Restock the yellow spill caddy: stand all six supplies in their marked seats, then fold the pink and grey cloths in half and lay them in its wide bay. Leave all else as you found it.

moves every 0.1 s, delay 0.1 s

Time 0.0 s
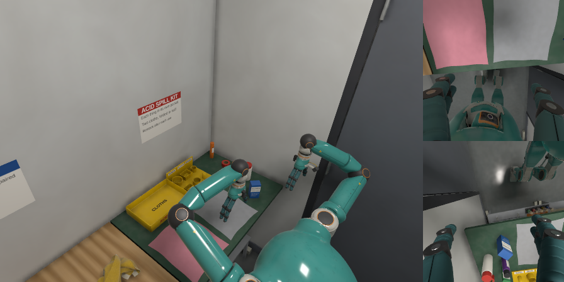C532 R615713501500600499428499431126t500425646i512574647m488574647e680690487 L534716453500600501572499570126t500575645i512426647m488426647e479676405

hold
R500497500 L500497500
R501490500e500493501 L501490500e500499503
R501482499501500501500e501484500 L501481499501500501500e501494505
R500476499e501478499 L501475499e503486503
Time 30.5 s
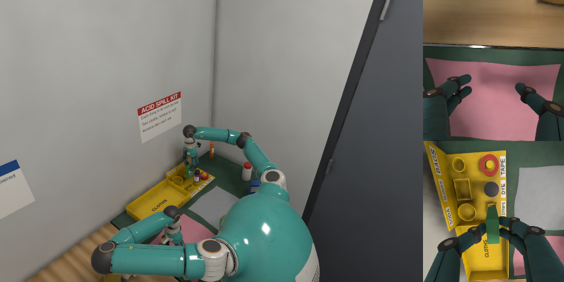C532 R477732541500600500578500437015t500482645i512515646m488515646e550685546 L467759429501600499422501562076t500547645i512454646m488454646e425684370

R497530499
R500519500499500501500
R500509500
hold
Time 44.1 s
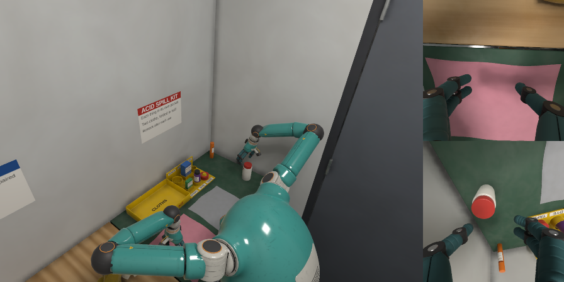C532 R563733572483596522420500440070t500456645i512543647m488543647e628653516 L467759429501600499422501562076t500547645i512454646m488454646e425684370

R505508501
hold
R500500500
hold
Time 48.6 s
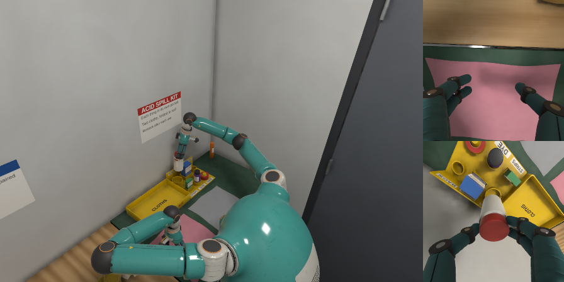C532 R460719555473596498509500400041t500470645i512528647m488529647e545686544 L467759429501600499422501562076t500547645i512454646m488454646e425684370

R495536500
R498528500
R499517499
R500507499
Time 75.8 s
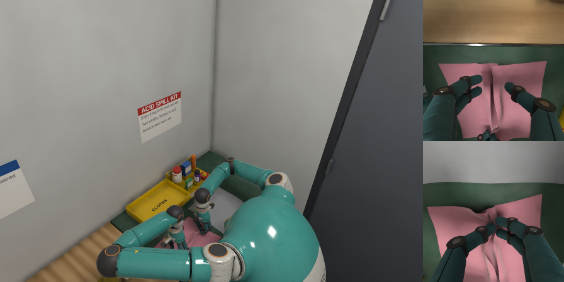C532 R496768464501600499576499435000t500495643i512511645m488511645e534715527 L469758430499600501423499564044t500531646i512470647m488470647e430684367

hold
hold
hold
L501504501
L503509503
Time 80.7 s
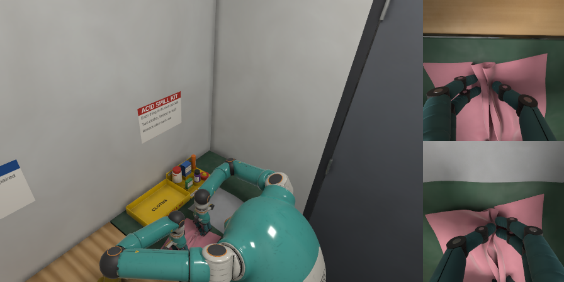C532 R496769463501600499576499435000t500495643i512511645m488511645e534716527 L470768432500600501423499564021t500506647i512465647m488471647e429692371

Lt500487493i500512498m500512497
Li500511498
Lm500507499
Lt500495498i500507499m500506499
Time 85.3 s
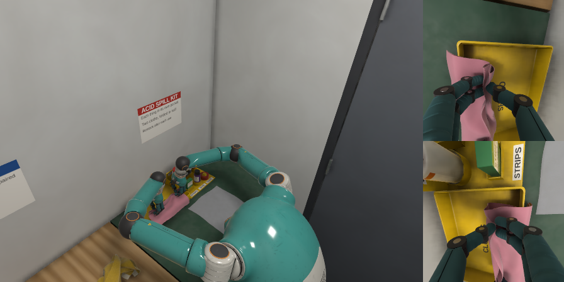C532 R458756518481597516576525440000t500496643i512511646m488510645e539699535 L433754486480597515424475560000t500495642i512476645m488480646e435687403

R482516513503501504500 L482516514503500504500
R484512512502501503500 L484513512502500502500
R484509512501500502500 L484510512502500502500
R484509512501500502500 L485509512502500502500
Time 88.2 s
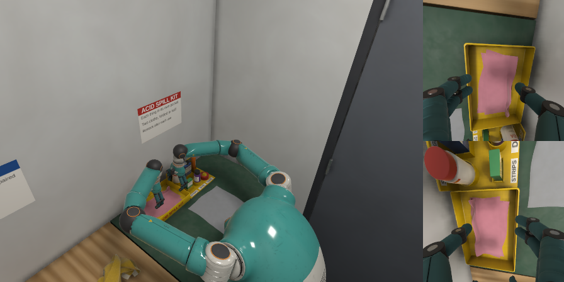C532 R459739518486598511577518439075t500453646i512546647m488546647e537690534 L434737486486598512423481561075t500546646i512454647m488455647e437680404

hold
hold
R503504501498500498500
R508508502496500495500
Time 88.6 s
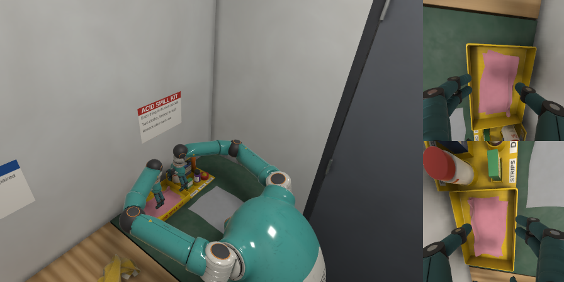C532 R460739518486599510577517439075t500453645i512546647m488546647e537690534 L434737485486598511423482561075t500547646i512454647m488454647e437680404

R515516503493500490500
R520523504491500487500
R521529504490500487500
R518529504491500489500
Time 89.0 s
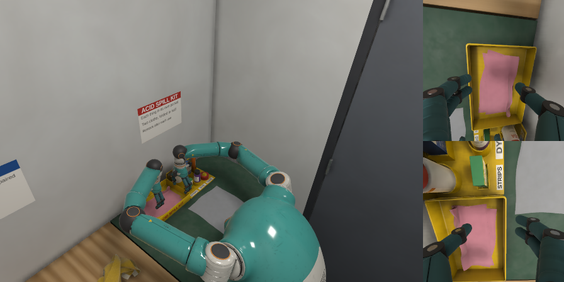C532 R467747519501600499578498438075t500453645i512546647m488546647e538694534 L434737485486598511423482561075t500547646i512454647m488454647e437680404

R512529503494500492500
R506528501
R502523500499500499500
R500518500
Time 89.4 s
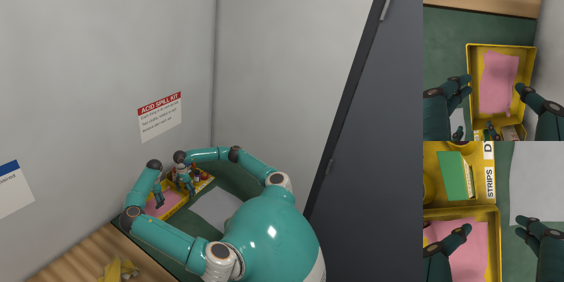C532 R472760519511599491578486438075t500453645i512546647m488546647e539700534 L434737485486598511423482561075t500547646i512454647m488454647e437680404

R499509500
hold
R500500500
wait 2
R500502500
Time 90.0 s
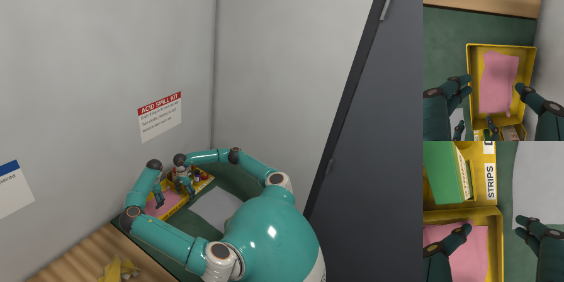C532 R472763519511599491578486438075t500453645i512546647m488546647e539703534 L434737485486598511423482561075t500547646i512454647m488454647e437680404

R499504500
R499505501
R500505501501500500500
R500505500
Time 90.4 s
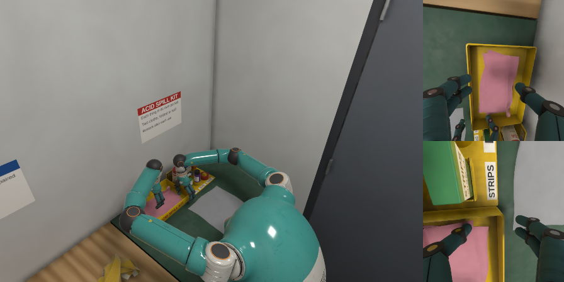C532 R472764520511599491578486438075t500453645i512546647m488546647e539703534 L434737485486598511423482561075t500547646i512454647m488454647e437680404

R500504500
hold
R500502500
R500502500
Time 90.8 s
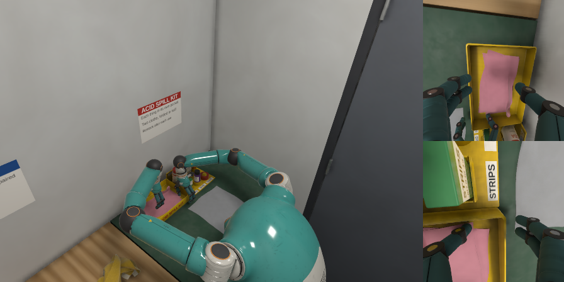C532 R472766520511599492578486438075t500453645i512546647m488546647e539704534 L434737485486598511423482561075t500547646i512454647m488454647e437680404

R500502500
R500502500
R501502499
R502502498
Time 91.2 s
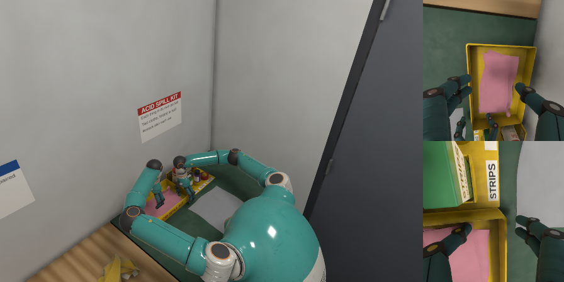C532 R472767520511599492578487438075t500453645i512546647m488546647e539704534 L434737485486598511423482561075t500547646i512454647m488454647e437680404

R504502497
R505502496
R507501495
R508501494
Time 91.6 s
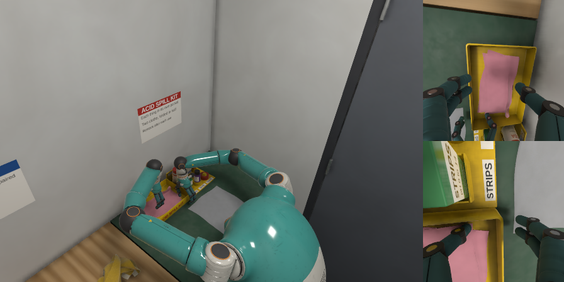C532 R473767519510599492578487438076t500452645i512546647m488546647e540705534 L434737485486598511423482561075t500547646i512454647m488454647e437680404

R507501493
R506501494
R506501495
R504501497
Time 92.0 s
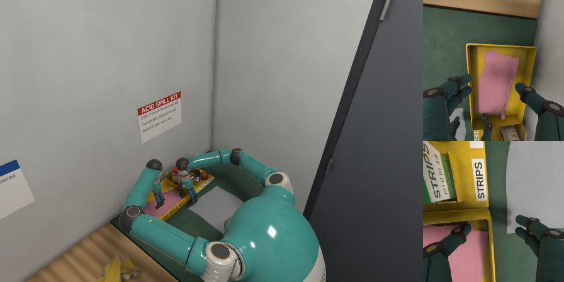C532 R476767516510599492578487438076t500452645i512546647m488546647e542705535 L434737485486598511423482561075t500547646i512454647m488454647e437680404

R502500498
hold
R501501499
hold
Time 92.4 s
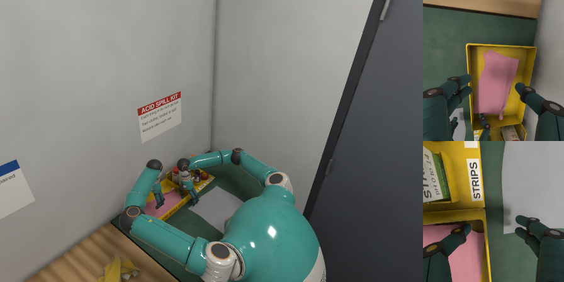C532 R477767515511599492578487438076t500452645i512546647m488546647e543705536 L434737485486598511423482561075t500547646i512454647m488454647e437680404

hold
R500495500t500501500 L506502501
R500487500 L514504501499501499500
R500476501 L527506502499501498500
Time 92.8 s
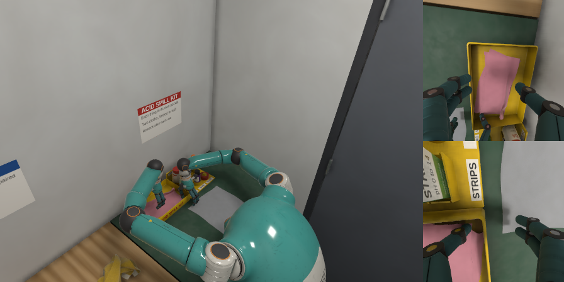C532 R477766515511599492578486438076t500453645i512546647m488546647e543705536 L436738485486598511423482561075t500547646i512454647m488454647e437680404

R502468501 L540509503498501498500
R511471501500501500500 L552511504497502497500e508500516
R522480503501501500500 L558513504497502497500
R536491505501501501500 L561513504497502496500
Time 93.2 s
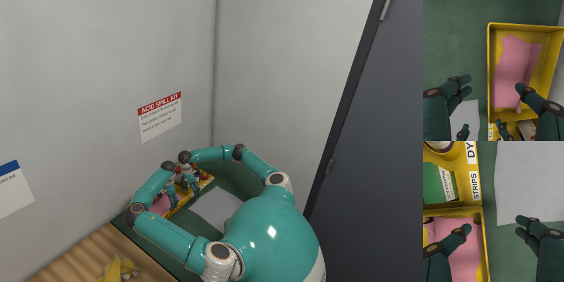C532 R480754515510599492577487438076t500453645i512546647m488546647e544699537 L454742487490599508424487564075t500547646i512454647m488454647e439681409

R547499506502502502500 L561513504497502496500
R554502506502502502500 L560513505498502497500
R558502507502502502500 L562514505497502497500
R560502507501502502500 L561514504497502496500
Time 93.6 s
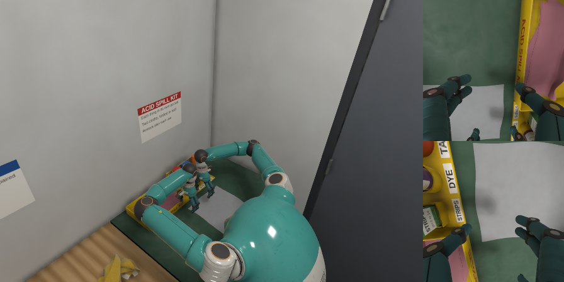C532 R500753517507600495576491435076t500453645i512546647m488546647e563696544 L481748488495600504425493566076t500547646i512454647m488454647e445684419

R560502507501503502500 L560514504497502496500
R559503506502502502500 L552515503498502497500
R556503505502502502500 L541516503498501498500
R548506505501502502500 L525517502
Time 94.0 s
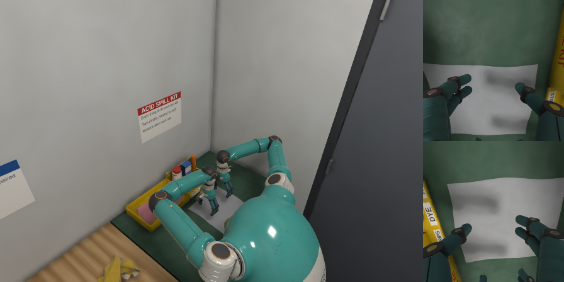C532 R526754520503600498574496433076t500453645i512546647m488546647e591690546 L505754489499600500427499569076t500547646i512454647m488454647e455688432

R536510504 L510515501500500499500
R521512502500501500500 L502509500
R508512501
hold
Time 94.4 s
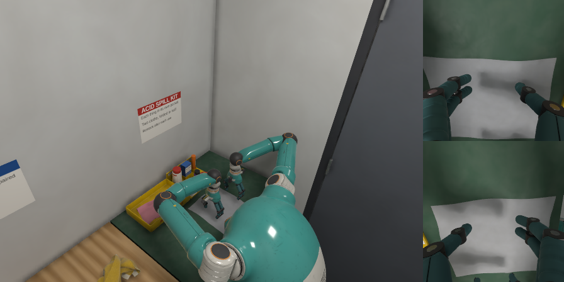C532 R540757521501600499573499431076t500453645i512546647m488546647e608681541 L510759490500600500427501568076t500547646i512454647m488454647e459692435

R500502500
hold
hold
R500503499 L501503498
R501508498 L505507494500499500500
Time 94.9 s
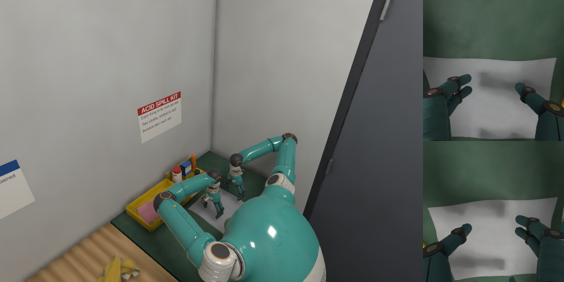C532 R540759521501600499572498431076t500453645i512546647m488546647e608682541 L510759490501600500427501568076t500547646i512454647m488454647e459692435

R502514496501499501500 L507511492
R502520496 L507515492500499500500
R502520497 L505516494
R500517499 L503513497500499500500
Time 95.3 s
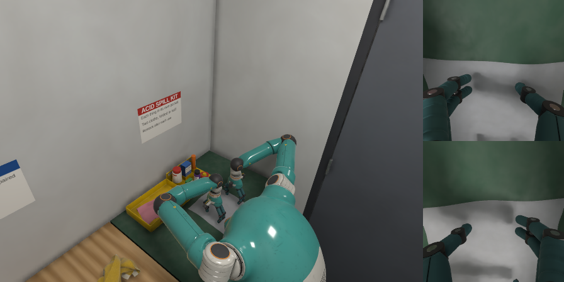C532 R541766520501600500573499432076t500453645i512546647m488546647e608684542 L513765486500600500426501567076t500547646i512454647m488454647e459694435

R500511500 L501509499
R500506500 L500505500
R500503500 L500503500
R500502500 L500503500
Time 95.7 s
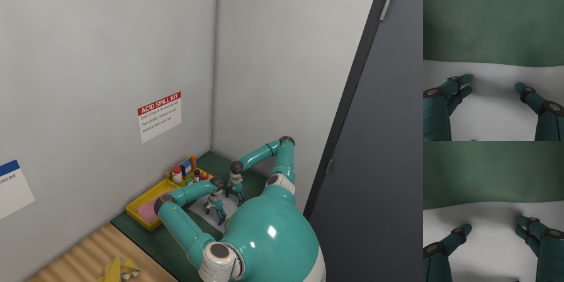C532 R541770520501600500573499432076t500453645i512546647m488546647e607687543 L513768486500600500426501567076t500547646i512454647m488454647e459697435

R500503500 L500503500
R500502500
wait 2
Rt500499500
L500502500m500499500
Rt500504500i500495500m500495500 Lt500495500i500505500m500505500
hold
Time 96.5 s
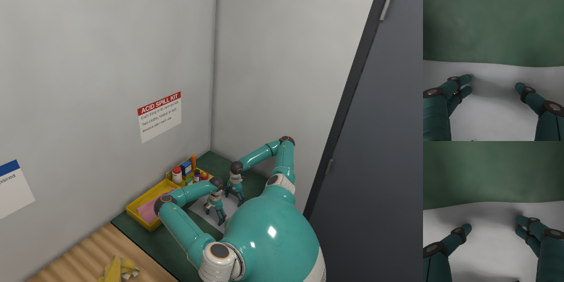C532 R541770520501600500573499432076t500453645i512546646m488546646e607688543 L513768486501600499426501567076t500547646i512454647m488454647e459697435

Rt500505500i500495500m500495500
Rt500505500i500494500m500495500 Lt500495500i500505500m500505500
Rt500505500m500495500 Li500505500m500505500
Rt500505500m500495500 Lt500495500
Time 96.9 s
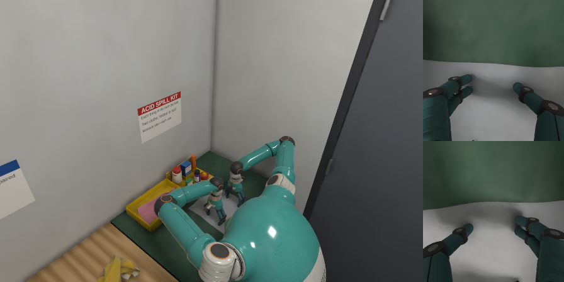C532 R541770519501600500573499432070t500456645i512544646m488544646e607688543 L513768486501600499426501567069t500542646i512456647m488456647e459697435

Rt500505500i500495500m500495500 Lt500495500i500505500m500505500
Rt500505500i500495500m500495500 Lt500495500i500505500m500505500
Rt500505500i500495500m500499500 Lt500495500i500505500m500505500
Rt500505500i500495500 Lt500495500i500499500m500500501
Rt500505500 Lt500495500i500499500m500499500
R500501500t500505500i500499500 Lt500495500
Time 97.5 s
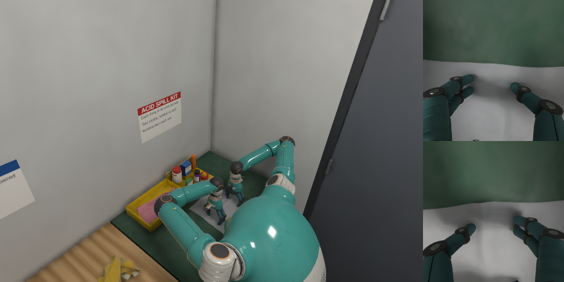C532 R541770520501600500573499432065t500460646i512542646m488542646e607687543 L513768486501600500426501567063t500538646i512458647m488458647e459697435

Ri500496500m500496500 Lt500495500
R500502500t500510499i500492500m500491500 Lt500495500
Rt500514497i500488499m500488499 Lt500494500
Rt500514497i500487499m500488499
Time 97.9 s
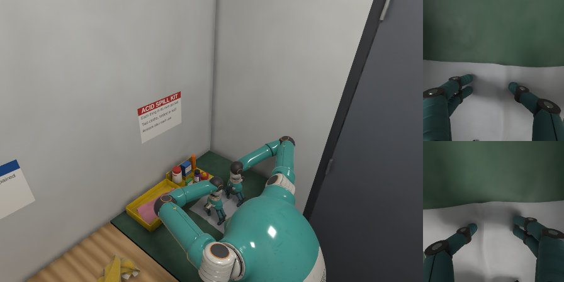C532 R541770520501600500573499432060t500464646i512541646m488541646e607687543 L513768486501600500426500567061t500534646i512457646m488456646e459697435

Rt500511498i500487499m500487499 Lt500494499
R499501502t500508499i500488499m500488499 Lt500494499
Rt500507499i500488499m500489499 Lt500494499
Rt500506499i500490499m500489499 Lt500495500
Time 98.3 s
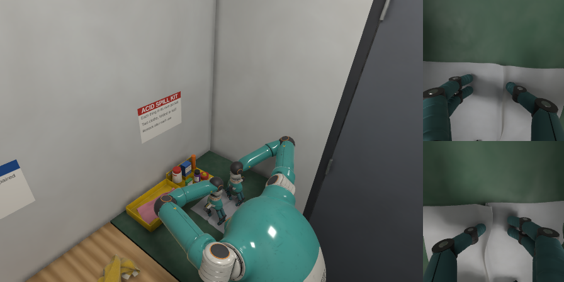C532 R541770519501600499573499432033t500479643i512529646m488530646e607688543 L513768486501600500426500567055t500529645i512457646m488457646e459697435

Rt500506499i500491499m500491499 Lt500495500
R500502501t500506499i500491499m500493499
Rt500506499i500492499m500494499 Lt500495500
Ri500492499m500494499 Lt500495500
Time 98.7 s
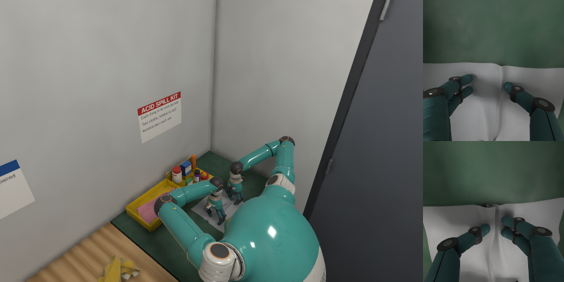C532 R541770519501600500573499432016t500487642i512521645m488520645e607688543 L513768486501600500426501567052t500526646i512457646m488456646e459697435

Rt500504500i500493499m500494499 Lt500495500
R499502501t500503500i500494499 Lt500494500
Rt500504499i500494499m500496499 Lt500494499
Rt500504499m500496499 Lt500493499
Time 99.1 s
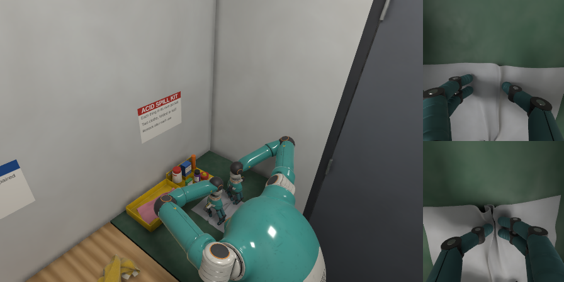C532 R541770520501600500573499432006t500491642i512515644m488514644e607688543 L513768486500600500425500567049t500523646i512457646m488457646e459697435

Rt500504499i500496500m500496500 Lt500493499
Rm500496500 Lt500494500
Rt500504499i500496500m500496500 Lt500495500
Rt500505499i500495499m500495499 Lt500494500
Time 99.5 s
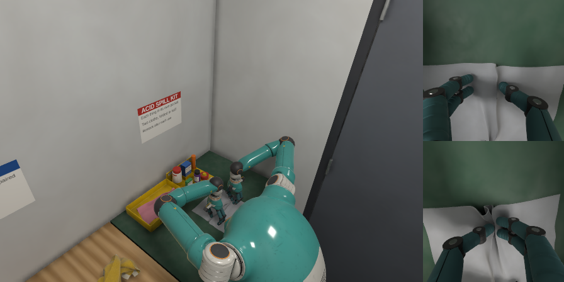C532 R541770519501600500573499432002t500493642i512512644m488512644e607688543 L513768486500600500425500567043t500517646i512457646m488457646e459697435

Lt500494499
Rt500506498i500495499m500495499 Lt500493499
Ri500494499m500495499 Lt500493499
Rt500506498 Lt500494499
Rm500494498 Lt500494499
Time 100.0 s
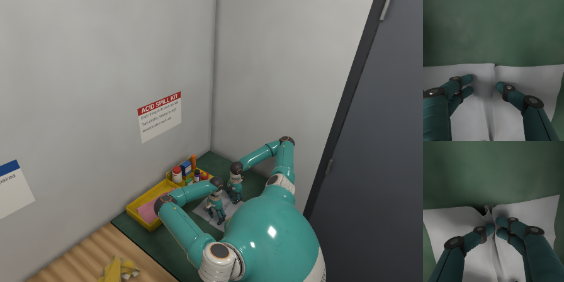C532 R541770520501600500573500432001t500493642i512512645m488512645e607688543 L513768486500600500425500567037t500512646i512457646m488457646e459697435

Rt500507497i500494498 Lt500494500
Lt500495500
R500502500i500493498m500494498 Lt500495500
Lt500498499i500501500m500501500
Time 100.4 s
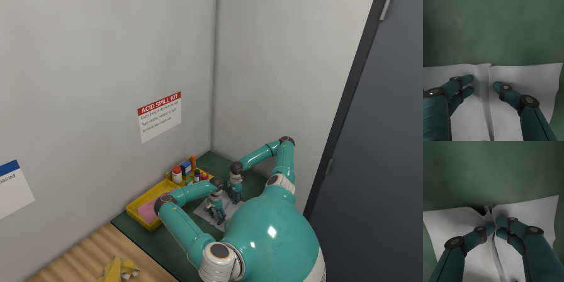C532 R541770520501600500573499432001t500493643i512511645m488511645e607688543 L513768486500600500425500567032t500507646i512458647m488457646e459697435

Lt500493497i500506500m500506500
Lt500489494i500510499m500510499
R500501500 Lt500487493i500511499m500511499
Li500510499m500510499
R500502501 Lt500494498i500509499m500508499
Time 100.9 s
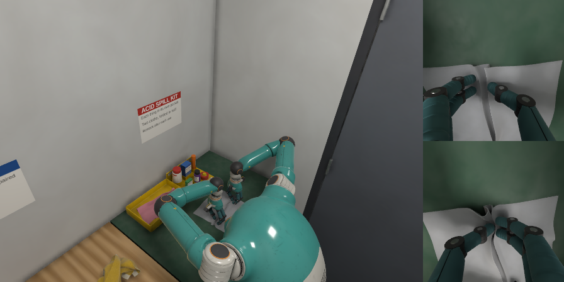C532 R541770519501600500573499432000t500493643i512511645m488511645e607688543 L514768486501600500426501567016t500496641i512463646m488464646e459697435

Li500508500m500506500
Rt500507497 Lt500497501i500507500m500505500
Lt500498500i500507499m500504499
L499502501i500508499m500505499
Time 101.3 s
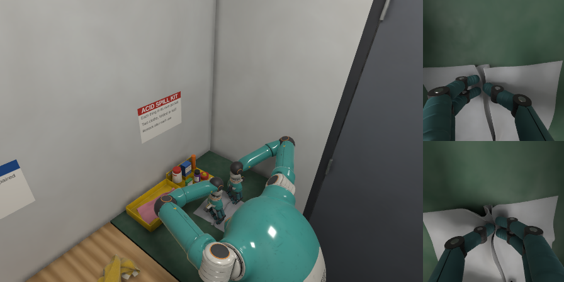C532 R541770519501600500573499432000t500493643i512511645m488511645e607688543 L513768486501600499426501567004t500491640i512468646m488471645e459697435

Rm500494498
hold
hold
R500498500 L499498501i500507499
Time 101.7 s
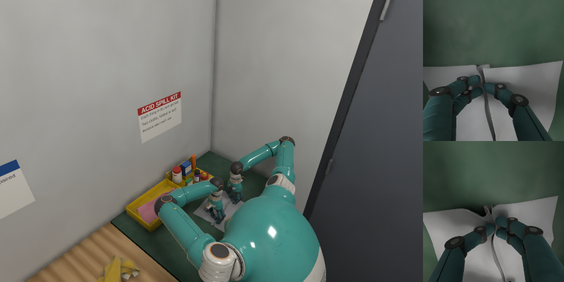C532 R541770519501600500573499432000t500493643i512511645m488511645e607688543 L513768486501600499426501567002t500492641i512470645m488474645e460697435

R500493500 L499493501
R500486501t500507497m500494498 L499486501m500502500
R501482500i500494498 L500481500i500503500m500503500
R501484500 L501483499
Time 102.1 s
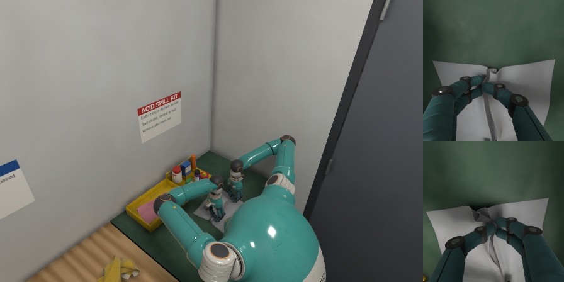C532 R541766520501600500573500432000t500494643i512510645m488510645e607686542 L513764486500600500426501567000t500490640i512475645m488475645e459695435

R500489500 L501489499
R500495500 L500495500i500503500
Ri500493498 L499498501
hold
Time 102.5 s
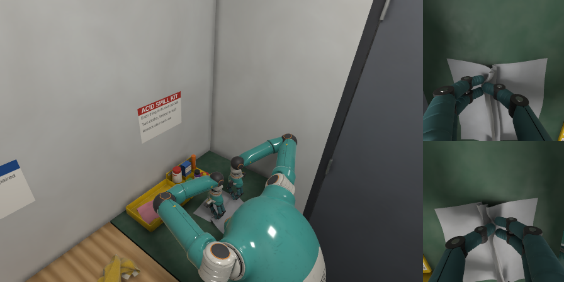C532 R541762520501600500573500432000t500494643i512510645m488510645e608683541 L513760486500600500426501567000t500490640i512477645m488477645e459692435

R500500500m500493498 Li500502499
Rt500508497
R500499500 L500499500
R500494500i500493497 L500494500m500502500
R500487500t500509496m500492497 L500487500
R501475500 L500475500
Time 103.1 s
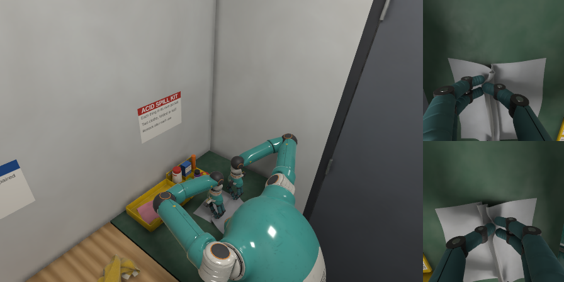C532 R541761520501600500573499432000t500494643i512510646m488510646e609682541 L513759486500600500426501567000t500491640i512477645m488477645e459691435

R501464500 L500464500
R500459500i500492497 L500458500
R497458499500499500500 L497458499
R487462496 L487462496500499501500
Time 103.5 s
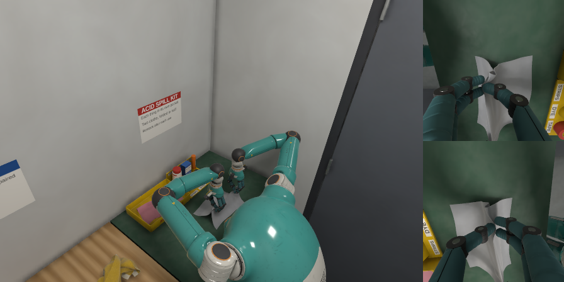C532 R541747520500600500573500432000t500494643i512510646m488511646e611676539 L513745486500600500426500567000t500491640i512477645m488477645e459684434

R477470493501499501500 L476470492
R463482488501499501500 L463482488501499501500
R454493485501498501500e441521517 L455493484501499501500
R450499484501498501500e435520511 L451499482500498501500m500502499
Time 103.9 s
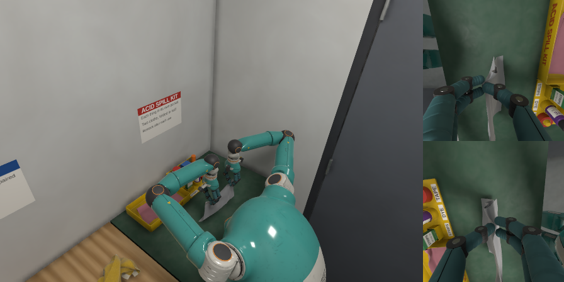C532 R531733516499600500574501433000t500494643i512510646m488511646e600680543 L503732483499600501425499566000t500490640i512477645m488477645e453676427

R450500483502498501500 L451501482500498501500
R450501482502498502500 L451502482501499501500
R450502482501498502500 L450503482501499502500
R450502483501498502500 L450502483501498502500
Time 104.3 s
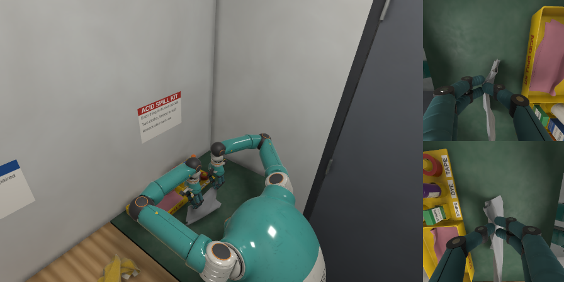C532 R509733509497600502576503435000t500494643i512510646m488510646e573687546 L482732475498600502424497564000t500490640i512477645m488477645e441677412

R450502484501498502500 L451503484501498502500
R452505490502498503500 L453506490501499502500
R454509498502499503500 L454510498502499503500
R459514509503499504500 L459514509503499504500
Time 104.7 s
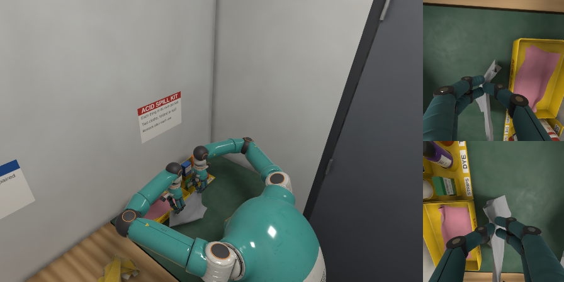C532 R487735503495600504578507438000t500494643i512510646m488510646e551691541 L460733469495600504422493562000t500491640i512477645m488477645e434679398

R465517517503499505500 L466518517503500505500
R469520521503500506500 L470520521504500505500
R471521521504500506500 L472521522504500505500
R474522519504500506500 L474522520504500506500
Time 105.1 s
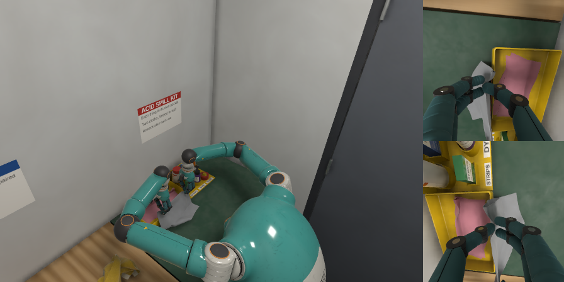C532 R471742510489599508578514439000t500494643i512510646m488510646e543695537 L444741476489599508422486561000t500490640i512477645m488477645e434684397

R476521517504500506500 L477521518504500506500
R478522517504501505500 L479522517504500505500
R479522516504500505500 L480522517504501505500
R480521516503500505500 L480522515504501505500
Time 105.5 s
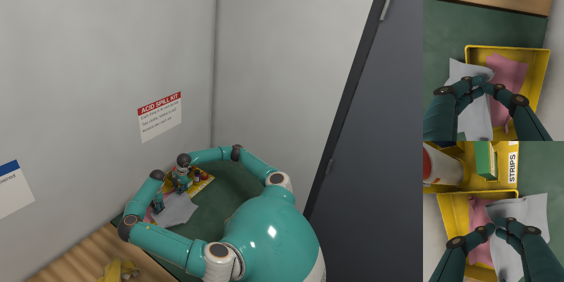C532 R460752518482597515576523440000t500494644i512510646m488510646e540699535 L434750484482597514424477560000t500490640i512477645m488477645e435689402

R481520515503500505500 L481520515504500505500
R482516513502500504500 L482515514503500504500
R484512512502500503500 L485512512502500502500
R485510511 L485510511502500502500
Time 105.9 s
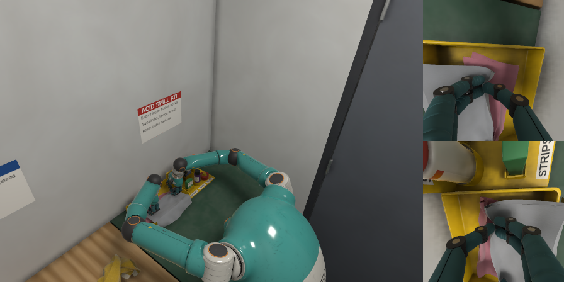C532 R452760525476595519575530441000t500494644i512509646m488510646e538704533 L425758491476595518426469559000t500491640i512477645m488477645e436694405

R485510511501500502500 L485510511
R486508510501500502500 L487508510501500501500
R490506508 L490506508501500501500
R494503503 L494503504
